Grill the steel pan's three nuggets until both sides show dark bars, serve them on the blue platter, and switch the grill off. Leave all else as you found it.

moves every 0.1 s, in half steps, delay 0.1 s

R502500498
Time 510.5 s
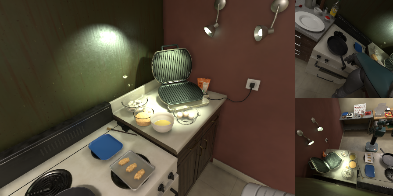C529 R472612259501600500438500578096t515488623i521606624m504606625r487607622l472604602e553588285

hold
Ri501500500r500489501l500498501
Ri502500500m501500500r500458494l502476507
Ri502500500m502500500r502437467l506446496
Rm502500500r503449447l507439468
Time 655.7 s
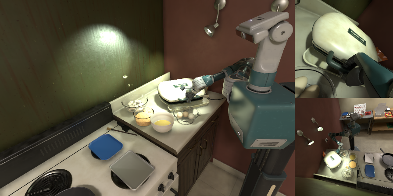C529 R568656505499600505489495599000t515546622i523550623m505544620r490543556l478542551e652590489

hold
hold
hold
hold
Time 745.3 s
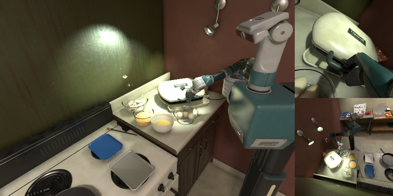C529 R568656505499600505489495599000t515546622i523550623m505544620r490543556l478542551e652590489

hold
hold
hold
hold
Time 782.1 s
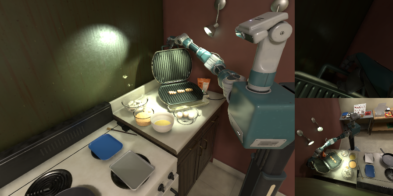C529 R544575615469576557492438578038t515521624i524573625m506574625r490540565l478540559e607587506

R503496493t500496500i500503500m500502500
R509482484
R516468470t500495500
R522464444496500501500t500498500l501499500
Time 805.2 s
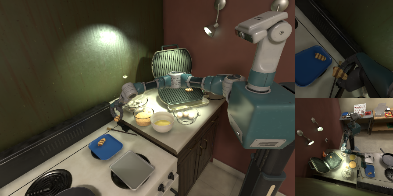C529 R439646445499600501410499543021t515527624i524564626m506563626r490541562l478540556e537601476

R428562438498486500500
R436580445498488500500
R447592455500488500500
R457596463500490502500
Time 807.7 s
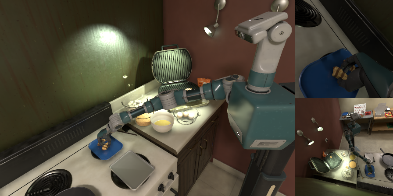C529 R422683431500600500405500532021t515527624i524564626m506563626r490541562l478540556e524617448

Ri500498499m500498499
Rt500502500i500501500m500501500r500500501l501500501
Rt500496500i500506500m500507500r500500502l500500502
Rt500493500i499509500m500510500
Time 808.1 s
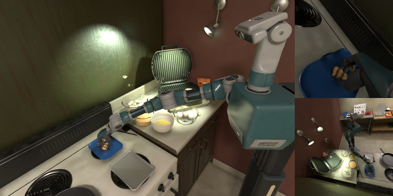C529 R422683431500600500405500532025t515526625i524566626m506566626r490541563l479540557e524617448

Rt501493499i499509499m500509499r500500502l500500502
Rt500495500i500505500m500507500
Rt500498500
Rm500501500r500499501
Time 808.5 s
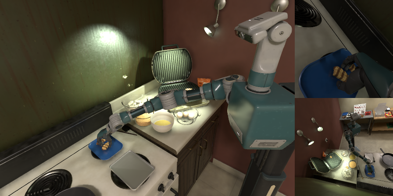C529 R422683431500600500405500532041t515519624i524574626m506575625r490540566l478540559e524617448

Rm500499500
R503494497
R503488497m500499500
R503474497
R506458501
R516436509500504500500
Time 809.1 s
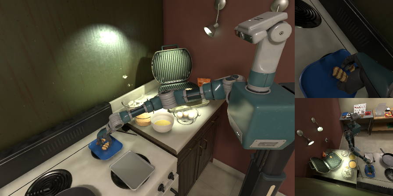C529 R422680431500600500405500532040t515519624i524574626m506575625r490540566l478540559e524615450

R529418518500508500500
R541406526500510500500e519462563
R548398530502510500500e525458566
R557402536502512500500e532460569
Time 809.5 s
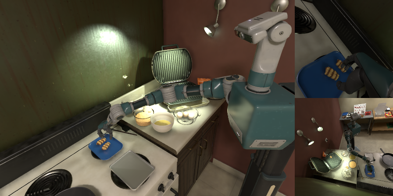C529 R428664435499600500407499536040t515519624i524574626m506575625r490540566l478540559e529608463

R566410544502514500500e538464569
R576426552502516500500e547470571
R585440558502516500500e556474573
R592458563502516500500
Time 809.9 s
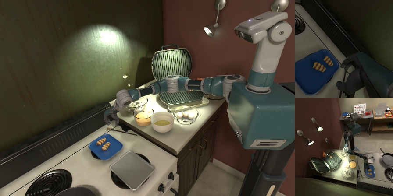C529 R443645447498600502412497547040t515519624i524574626m506575625r490540566l478540559e538602478

R595472566502516500500
R598486568502516500500
R598496570502516500500
R598502570502516500500
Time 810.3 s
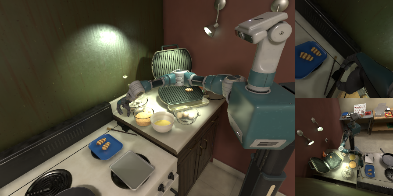C529 R460642459497600504417496555040t515519624i524574626m506575625r490540566l478540559e554600492

R598502570502516500500
R598500570502516500500
R598498570502514502500e602480542
R598500568502514502500e603474536
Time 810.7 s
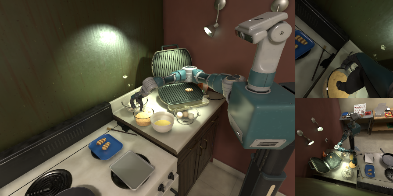C529 R482642476497600506424494565040t515519624i524574626m506575625r490540566l478540559e573598501

R598500568502516502500
R598500568502516500500
R598498570502516500500
R598498570502516500500
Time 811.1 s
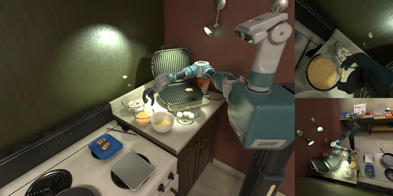C529 R501642490497600508431492572040t515519624i524574626m506575625r490540566l478540559e595593506

R598498570502516502500
R598500568500516502500
R598500568502516502500
R596498568502514502500
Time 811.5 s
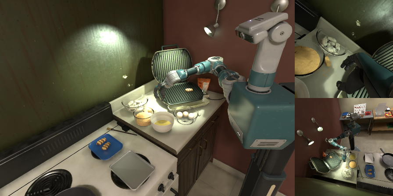C529 R518642503496600509439491579040t515519624i524574626m506575625r490540566l478540559e617586505

R596498570502514502500
R598498570502516502500
R598500570502516500500
R598500568502516502500e582476457
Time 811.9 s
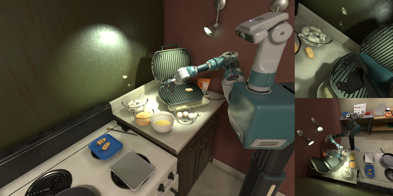C529 R538642517496599511448489584040t515519624i524574626m506575625r490540566l478540559e637579497

R596498570502516502500
R596498570502516502500
R596500570502516502500
R596500568502516502500
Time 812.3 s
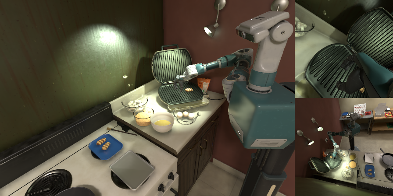C529 R559642534497599513458487590040t515519624i524574626m506575625r490540566l478540559e651575488

R596500568502518502500
R594504569502520502500e538496467
R587508564502520502500e529504475
R562510547504520501500
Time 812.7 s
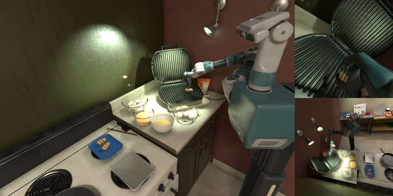C529 R576642546497599514469486594040t515519624i524574626m506575625r490540566l478540559e659573481

R535512529504518501500
R513508511502512500500
hold
hold
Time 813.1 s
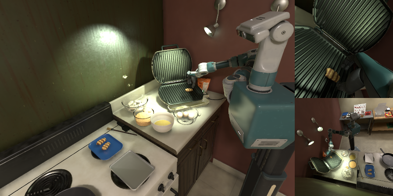C529 R584644552498599516479484596040t515519624i524574626m506575625r490540566l478540559e659574481

hold
hold
hold
R495500497
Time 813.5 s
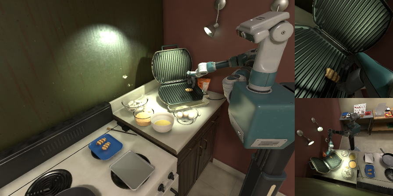C529 R584644552498599516479484596040t515519624i524574626m506575625r490540566l478540559e659574481

R493500497
hold
hold
hold
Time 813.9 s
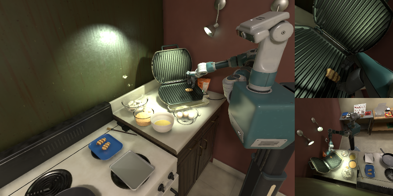C529 R583644552498599516479484596040t515519624i524574626m506575625r490540566l478540559e659574481

R491524498500502502500t500498500i500502500m500502500
R483550498500504502500
R484562502500504500500
R491554504
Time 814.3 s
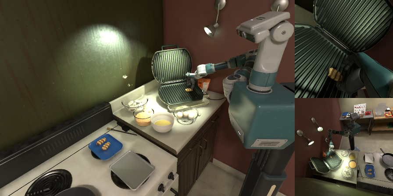C529 R581652552498599516481484597044t515518624i524576626m506576625r490540566l478540559e656578484

R497532503
hold
R501502496
hold
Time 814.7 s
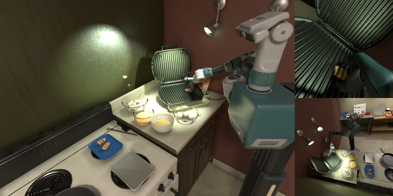C529 R580656553498599516481484597044t515518624i524576626m506576625r490540566l478540559e655579486

hold
Rt500506500i500493500m500494500
Rt500511500i500488500m500489500
Rt500509500i500490500m500491500
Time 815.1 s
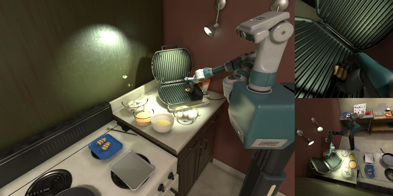C529 R580656553498599516481484597034t515522624i524572626m506571626r490540566l478540559e655579486

Rt501505499i499496499m500498499
Rt501510498i499495498m500496498r500500497l501500498
Rt501513497i499494498m500494498
R500496498r500500497l501500497
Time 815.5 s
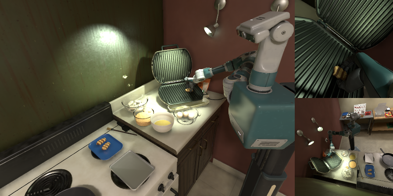C529 R581656553498599516481484597026t515527624i523567625m506568625r490540564l479540558e655579486

R499488496r500500497
R499472494l501500498
R500456490i499495499r500500497l500500498
R499446488t501508498m500496499l500500498
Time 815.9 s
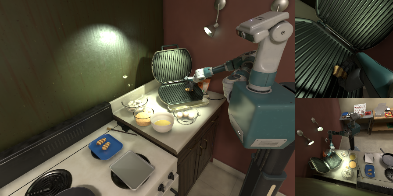C529 R581653552498599516481484597021t515530623i523565625m506566625r490540561l479540555e656577484

R500448490r500501497l500500498
R500462492t501509498r500501497l500501498
R499482496l500501498
Rm500496499r500501498
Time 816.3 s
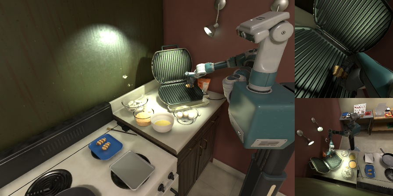C529 R581644551498599516481484597019t515531623i523565625m507565625r490541558l479540553e658574482

Ri500495499l500501499
Rr500501499l500501499
R497498497m499495499r499501499
R494494493500492500500t501509498r499502499e500504500
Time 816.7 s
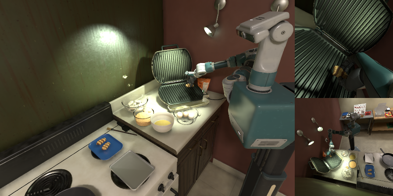C529 R581644551498599516481484597018t515531623i524564625m506565625r490542556l478542551e658574482

R485490487498484498500i499495499e503498497
R459488464498476498500
R431488440497474497500i499494499m500495498
R411492424497474497500
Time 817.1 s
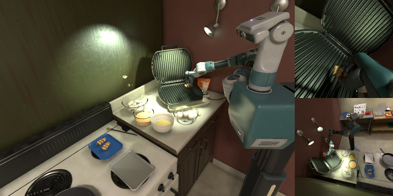C529 R574642545497599514467486593018t516531624i523564625m506564625r490543556l478542551e657574483

R406496419497478497500
R404500419498482498500
R406500419498484498500t500508498m500496499
R406500419498484498500i500496499e443524546
